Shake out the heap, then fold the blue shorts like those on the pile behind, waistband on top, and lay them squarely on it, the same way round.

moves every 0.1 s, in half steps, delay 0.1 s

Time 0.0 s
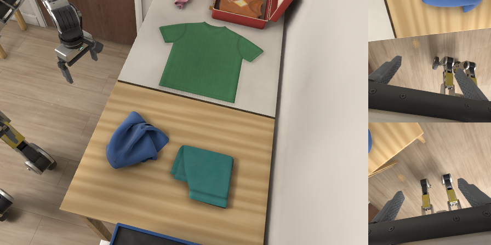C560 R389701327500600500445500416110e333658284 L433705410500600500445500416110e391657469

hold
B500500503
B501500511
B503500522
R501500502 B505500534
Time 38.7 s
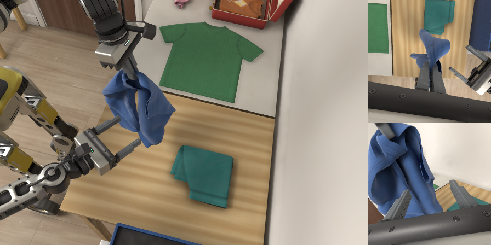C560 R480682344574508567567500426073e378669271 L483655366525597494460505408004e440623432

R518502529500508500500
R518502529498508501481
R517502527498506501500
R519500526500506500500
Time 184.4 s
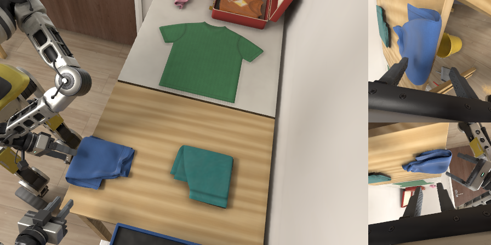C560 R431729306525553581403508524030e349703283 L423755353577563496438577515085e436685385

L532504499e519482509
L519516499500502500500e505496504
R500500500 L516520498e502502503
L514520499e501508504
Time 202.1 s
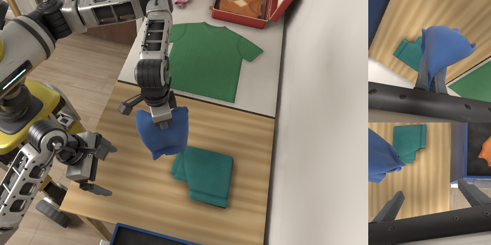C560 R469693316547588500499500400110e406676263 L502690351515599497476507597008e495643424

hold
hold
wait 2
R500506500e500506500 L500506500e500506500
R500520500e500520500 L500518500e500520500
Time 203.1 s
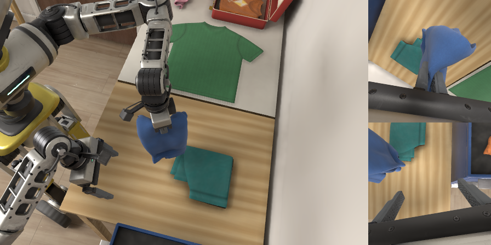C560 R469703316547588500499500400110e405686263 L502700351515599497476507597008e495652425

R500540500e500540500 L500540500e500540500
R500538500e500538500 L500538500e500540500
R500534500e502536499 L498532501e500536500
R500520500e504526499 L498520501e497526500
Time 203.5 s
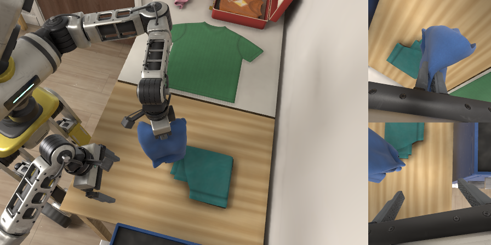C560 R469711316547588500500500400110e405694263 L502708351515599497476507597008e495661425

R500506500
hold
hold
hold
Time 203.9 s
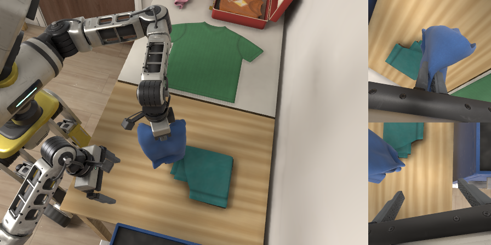C560 R469712316547588500499500400110e406695263 L502709351515599497476507597008e494662425

hold
R497502502500498497500 L510498493506504495500
R494502505501496494500 L518498487514510492500
R492502506501496494500 L520496483516512491500
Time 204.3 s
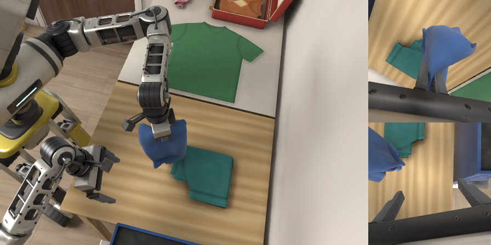C560 R468712316549587501501500400110e405696262 L504709350518598501479503598008e494662421

R492502506501496494500 L521496485515510489500
R492502506501494494500 L521496488515510489500
R494502505499494496500 L519496486515512489500
R493504507499496496500 L521496485516512488500
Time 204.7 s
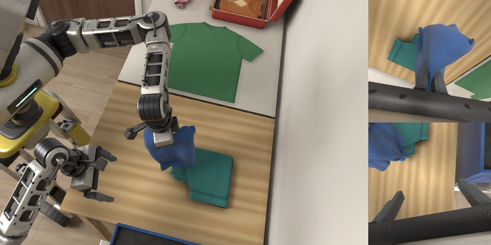C560 R467713317552585503505500400110e403697262 L509708346525596510487493599008e494660413

R493504507501496494500 L521496485517510490500
R492502506501496494500 L521496485516510491500
R494502505500496493500 L521494485515512489500
R493502507500494493500 L521496485515512489500
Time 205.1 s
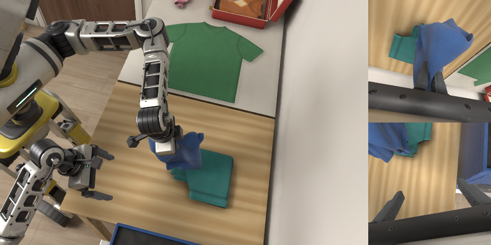C560 R465713319556583504508500400110e401699261 L514707343533592519494482598008e492658405

R492502506501494494500 L520496483515510489500
R492502506501496494500 L521494485515510489500
R492502506501496494500 L521494485516510491500
R493504507501494494500 L523494484516510491500
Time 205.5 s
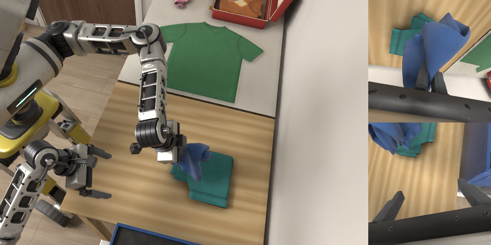C560 R463714320559580507512500401110e398700260 L518706340541587526500471596008e490658397

R494502505501496494500 L518496484515510489500
R495502504500498497500 L511498492510508493500
L503498498
hold
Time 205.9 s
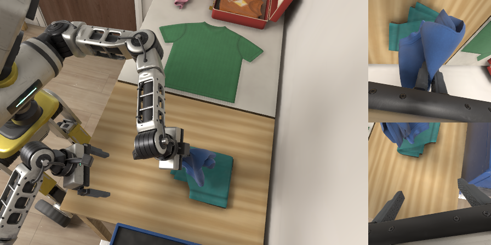C560 R462714321561579509514500401110e397701259 L521706338547583530503464593008e488658393

R500500500
hold
hold
hold
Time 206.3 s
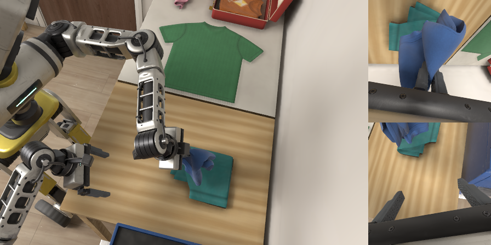C560 R462714321561579509514500401110e397701259 L521706337547583530504464593008e488658393

hold
hold
hold
hold
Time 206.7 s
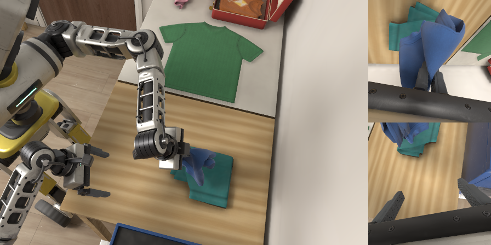C560 R462714321561579509514500401110e397701259 L521706337547583530503464593008e488658393

hold
hold
hold
hold
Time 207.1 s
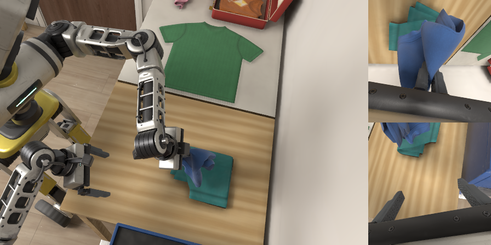C560 R462714321561579509514500401110e397701259 L521706337547583530503464593008e488658393

hold
hold
hold
hold
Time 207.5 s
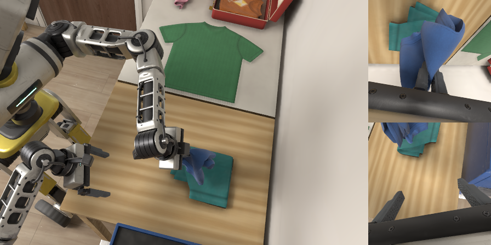C560 R462714321561579509514500401110e397701259 L521706337547583530503464593008e488658393

hold
hold
hold
hold
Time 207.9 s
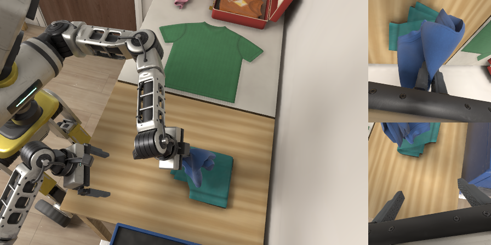C560 R462714321561579509514500401110e397701259 L521706337547583530503464593008e488658393

hold
hold
hold
hold
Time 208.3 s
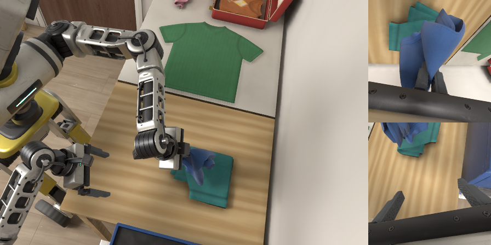C560 R462714321561579509514500401110e397701259 L521706337547583530503464593008e488658393

hold
hold
hold
L508504477496504501500
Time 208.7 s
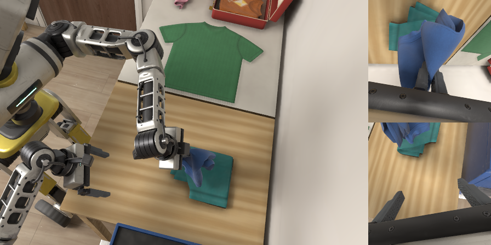C560 R462714321561579509514500401110e397701259 L521706337547583530503464593008e488658393

L514508455491506504500
L516510444489508505500
L516508444490508503500
L514508445490508503500e483506466
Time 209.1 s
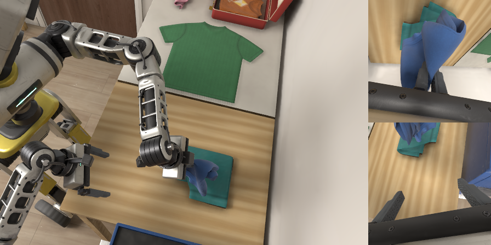C560 R463714321561579508514500401110e397701259 L524708327546586522509471595008e486661386

L516508447488510504500
L516508447488510504500
L517508445490508503500
L516508444490508503500
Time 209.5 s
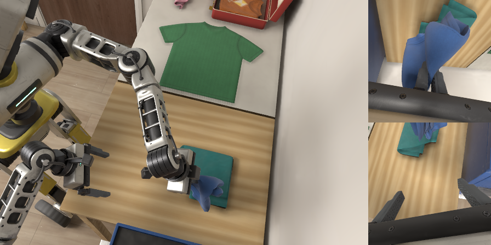C560 R463714321561579508514500401110e397701260 L528710315544589512516480597008e481663377

L514510448488508504500
L510514470490508503500
L507520493491506501500
L505522504490502503500
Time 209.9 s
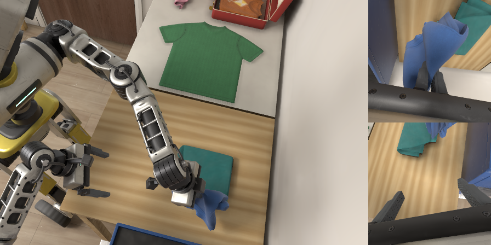C560 R462714321561579509514500401110e396701259 L530713308542591503521487597008e479667373

L504524505491502504500
L505524504491504504500
L504522505491504504500
L505520511491502504500
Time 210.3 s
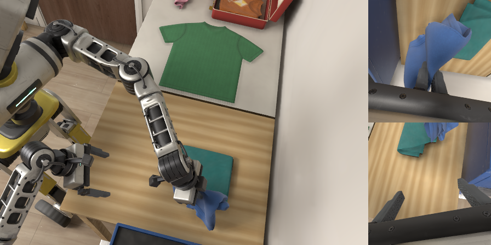C560 R462714321561579509514500401110e396701259 L531718309539592496523494597008e484669379

L506518515492502503500
L506516515492502503500
L506516515491502504500
L506516515492502506500
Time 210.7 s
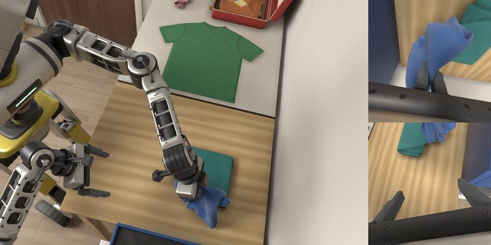C560 R462714321561579509514500401110e396701259 L532722312536593490524501597008e488671386

L507516517492504506500
L506516515491504504500
L506516515492502503500
L504510509
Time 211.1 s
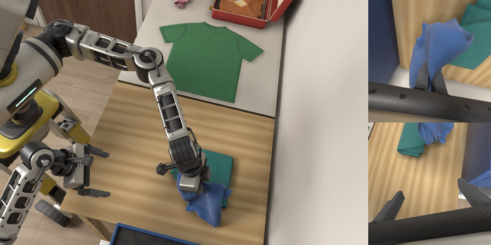C560 R463714321561579509514500401110e396701259 L534726316533593484526508596008e491674393

L500502503498500501500e502496506
Le500490500
hold
L500500500
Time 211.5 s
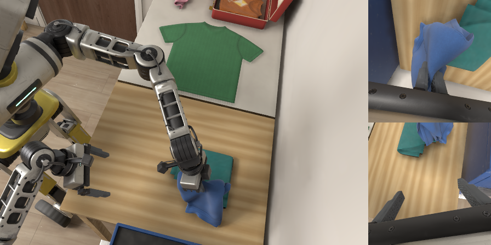C560 R462714321561579509514500401110e396701259 L534726316533593483526508596008e492673393

hold
hold
hold
hold
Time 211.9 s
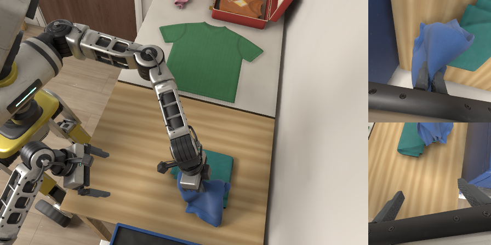C560 R462714321561579509514500401110e396701259 L534726316533593483526508596008e492673393

hold
hold
hold
hold
hold
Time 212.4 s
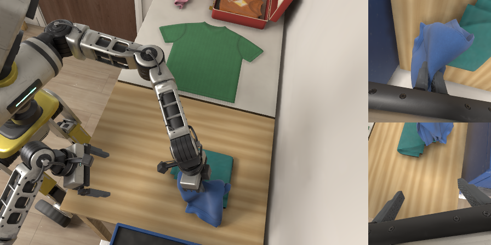C560 R462714321561579509514500401110e396701259 L534726316533593483526508596008e492673393

hold
L492500506498500501500
L483502510
L481502511498502501500
L481502511500502503500
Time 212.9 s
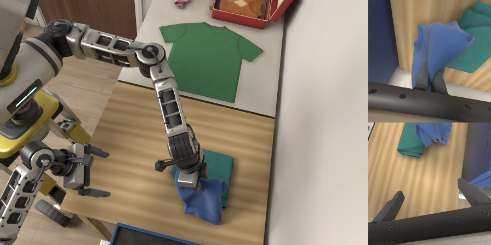C560 R462714321561579509514500401110e396701259 L531727318532593482526509596008e493673397

L481502511
L481504511497500502500
L491508511495500504500
L501512512494502505500
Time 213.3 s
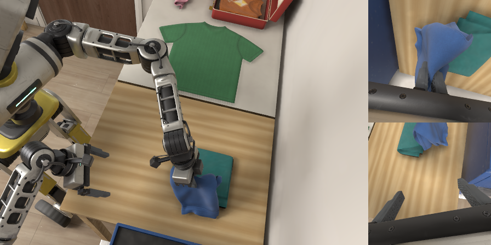C560 R462714321561579509514500401110e396701259 L528728320530593480526512596008e494673401

L505514511492502503500
L505514511491502504500
L505516511491502504500
L507516513491502504500
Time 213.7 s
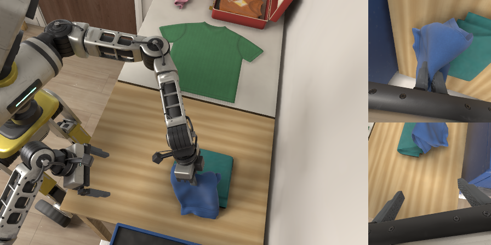C560 R462714321561579509514500401110e396701259 L529731323527593474527518595008e495676407

L509514513489504505500
L513514515487504507500
L513514515489502508500
L512514513489502508500
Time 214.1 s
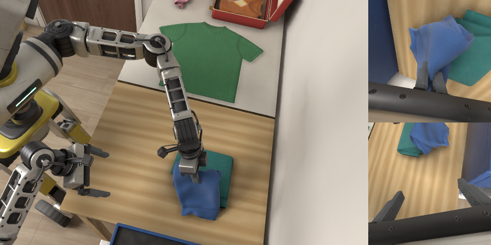C560 R462714321561579509514500401110e396701259 L531734326522592466528527592008e496680413

L515514514487502507500
L515514514486502508500
L515514514489502508500
L513514515489502508500
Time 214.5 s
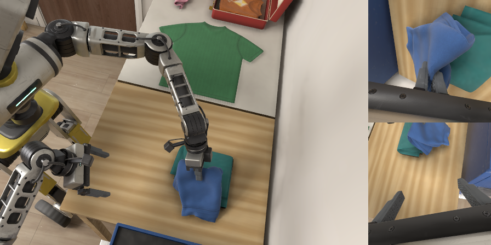C560 R462714321561579509514500401110e396701259 L534737329516589458527537589008e496684418

L512514513487502507500
L513512515487502507500
L509506509
L504502502497500502500
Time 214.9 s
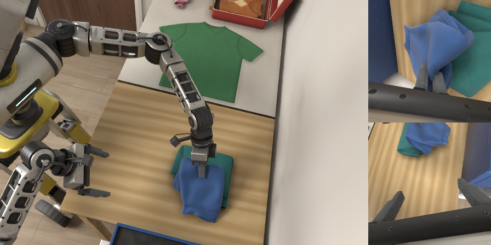C560 R463714321561579509514500401110e396701259 L537740332511586451526545585008e496687422

hold
L500500500
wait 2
L505506506495500504500
L509512513489502505500
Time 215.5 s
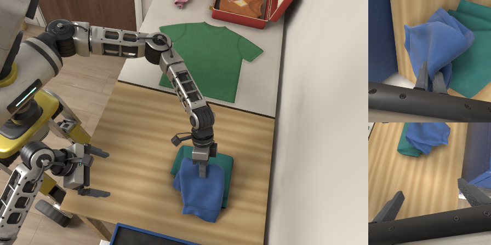C560 R462714321561579509514500401110e396701259 L537740332511586450526546585008e496688422

L513514515486502508500
L512512513486500508500
L513512515486500508500
L513512515486502508500
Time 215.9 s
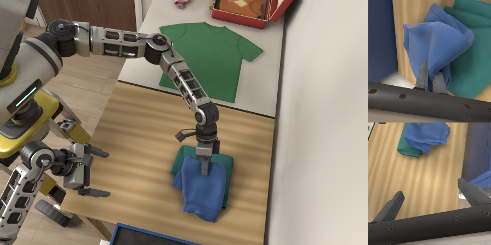C560 R462714321561579509514500401110e396701259 L540743335506581442524555580008e495692426

L513512515486502508500
L513514515486500508500
L512514516487500507500
L510514517487500507500
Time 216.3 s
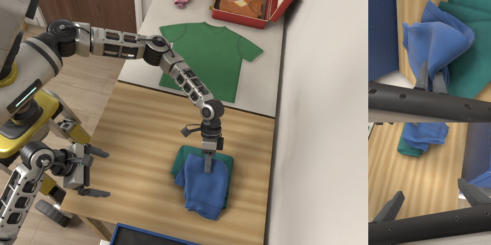C560 R462714321561579509514500401110e396701259 L542746338501575434521565573008e494697428

L511514519487500507500e496512508
L511516519487500507500
L513514518487500507500
L510514517489500505500
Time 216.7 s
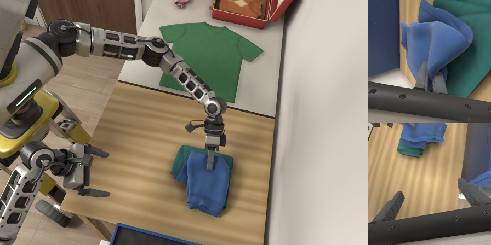C560 R462714321561579509514500401110e396701259 L545748342497568427518573567008e493700429

L507510513494500505500
hold
hold
hold
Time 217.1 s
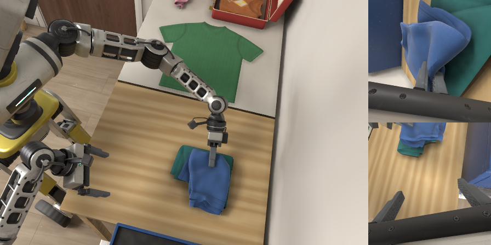C560 R462714321561579509514500401110e396701259 L546749344495564423516576563008e492702429

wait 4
L499500508
L498496514
L499498516502500499500
L501500514
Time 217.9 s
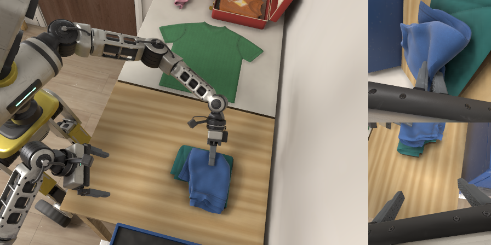C560 R462714321561579509514500401110e396701259 L546748345495564424516576563008e492701431

L502502513500500500500
L499502513
L499502513
L501502514
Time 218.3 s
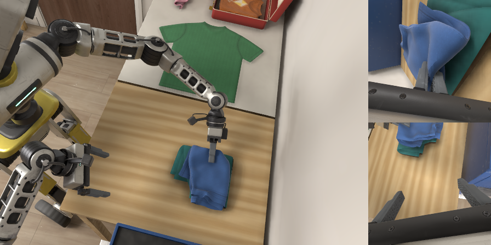C560 R462714321561579509514500401110e396701259 L546748348495564423516576563008e492702433

L501504514498500501500
L501502512
L500502507
hold
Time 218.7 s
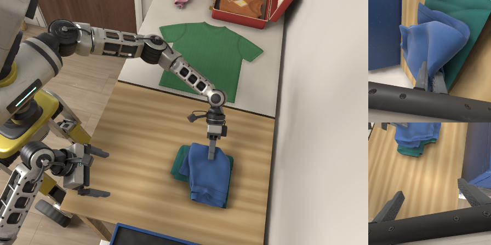C560 R462714321561579509514500401110e396701259 L546749351495563423515577562008e491702435

hold
hold
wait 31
L498494497509500496500
L497488492520500493500
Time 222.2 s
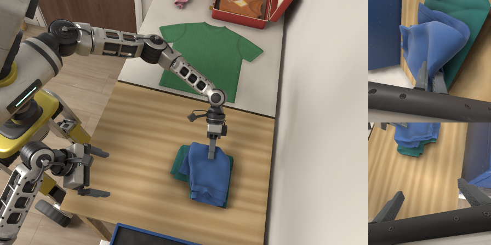C560 R462714321561579509514500401110e396701259 L546748351496565424516575564008e491701435

L497484490521500492500
L497482490521500492500
L496482491521500492500
L495482489523500494500
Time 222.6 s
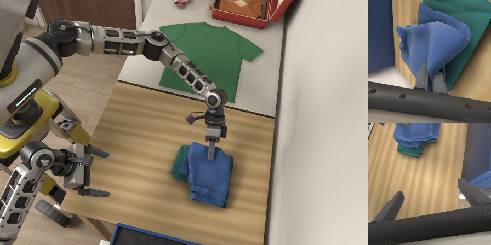C560 R462714321561579509514500401110e396701259 L545745349500577436520562575008e493695434

L496482491523500494500e510464483
L496482491521500492500
L496486491523498491500
L496492491526498491500
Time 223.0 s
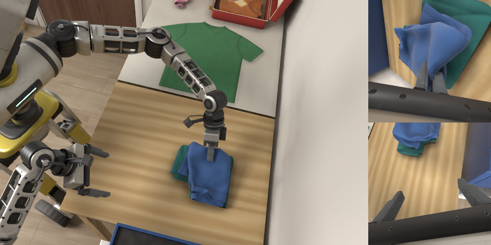C560 R462714321561579509514500401110e397701259 L544741347506587450523547585008e495688430

L496492491526500491500
L497492492524498492500
L494492492524498492500
L496492491526498491500
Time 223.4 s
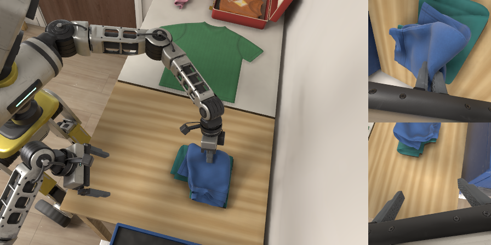C560 R463714321561579508514500401110e397701259 L543740345511594467524529592008e496684422

L497490492526498491500
L497490492526498491500
L495490494526498491500
L495492494527498493500
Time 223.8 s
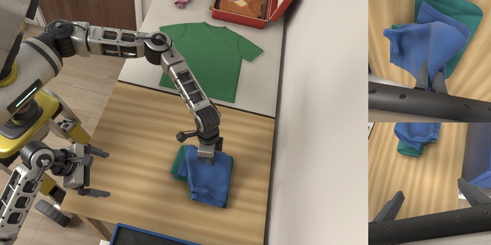C560 R462714321561579508514500401110e397701260 L542738343518597486524509597008e496680413

L497490492524500492500
L496490491524500492500
L495490494526498491500
L494488492524498492500
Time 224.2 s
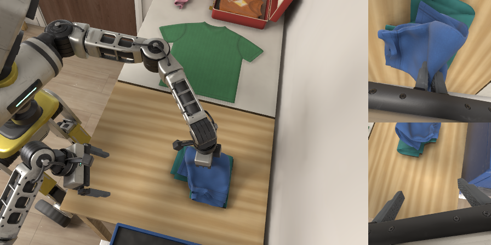C560 R462714321561579508514500401110e397701259 L541736342524597504523490597008e495677403

L496492495516498495500
L499498498506500498500
hold
L501500502
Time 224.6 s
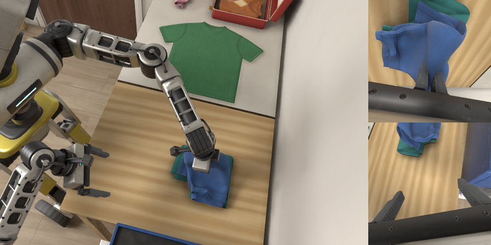C560 R463714321561579509514500401110e397701260 L541735341526596511523483596008e493676398

hold
hold
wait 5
L495482494506498495500e494482485
L488466487513498493500
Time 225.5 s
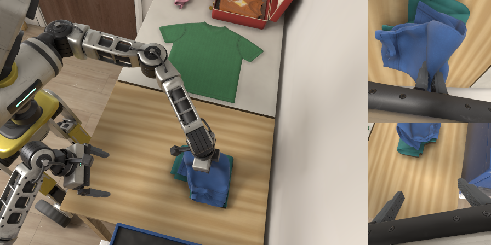C560 R463714321561579509514500401110e397701259 L541734341527595513522481596008e493675397

L484458482514498492500
L485460483514498492500
L487458482514498492500
L485458483514498492500
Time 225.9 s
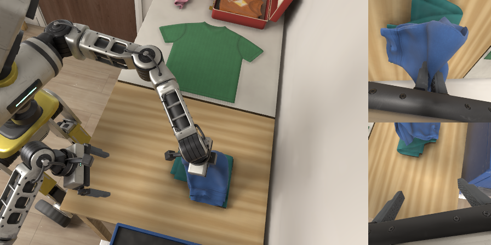C560 R463714321561579509514500401110e396701259 L538725337532592523519470593008e490670389

L482460486515498489500
L479462488515498489500
L477460489515498489500
L476460490513498491500
